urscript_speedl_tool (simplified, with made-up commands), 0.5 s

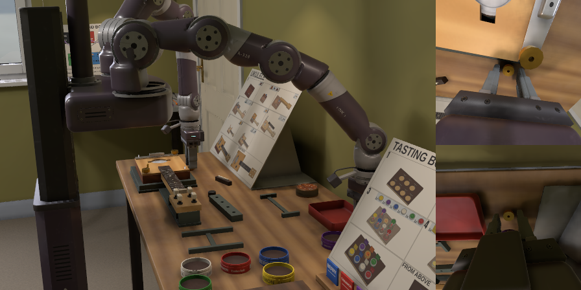R 338 521 1229, 0 100 0, 42 0 -91, 37. L -107 524 1859, 0 100 0, -26 0 96, 38. Base. Camera 549, -1 24 97, 100 3 0

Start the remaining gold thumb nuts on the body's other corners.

right: speedl(in_tool([0.000, 0.001, 0.019, 0.00, 0.00, 0.00]), a=5)
right: rq_move(153)
left: speedl(in_tool([0.001, 0.000, 0.018, 0.00, 0.00, 0.00]), a=5)
left: rq_move(153)
set_base([0.000, 0.000, 0.000])
